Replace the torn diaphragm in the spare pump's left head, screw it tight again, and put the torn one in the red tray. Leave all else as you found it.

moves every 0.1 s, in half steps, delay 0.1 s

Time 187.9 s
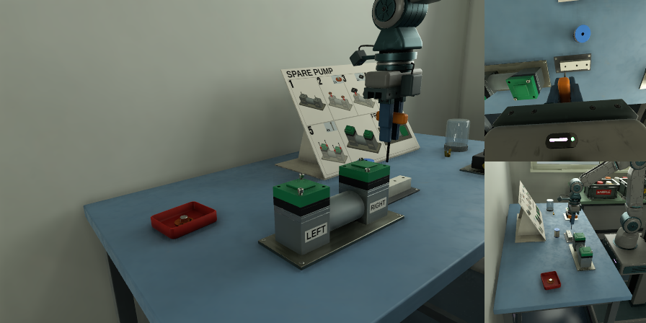C515 R572540413498600504582500557015e613442342

R499468499500468500500
R491440492500442500500
R481424483499422499500
R460424472499408499500
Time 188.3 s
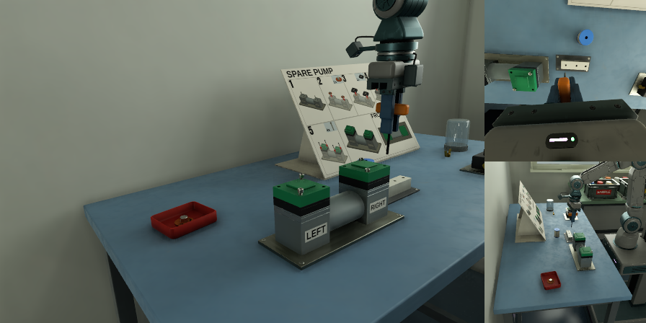C515 R572534412497600503569499572015e614442340

R443440459499404499500
R428464449499402499500
R420480442499402499500
R416494441499400499500
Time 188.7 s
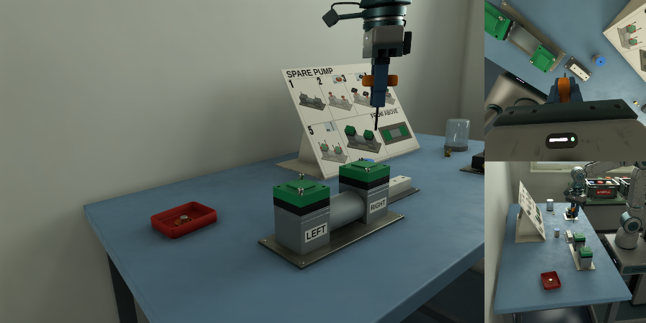C515 R561522405497600501511499599015e615442336

R416498441499400499500
R418502442500400497500
R418500442501402499500
R418502442500402500500
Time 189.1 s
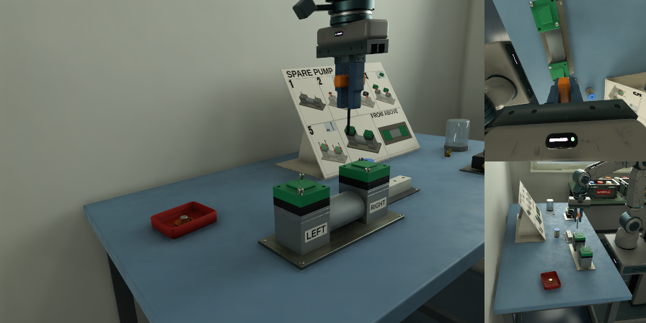C515 R545521393499600499445500583015e611442339

R419500443500406500500
R428502451500416500500
R441502461500432500500
R465506476500456500500
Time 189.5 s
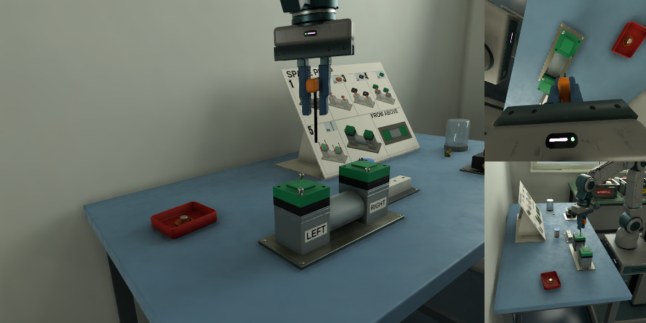C515 R529521382500600500406500533015e605443343

R484508488500480500500
R496506496
hold
hold
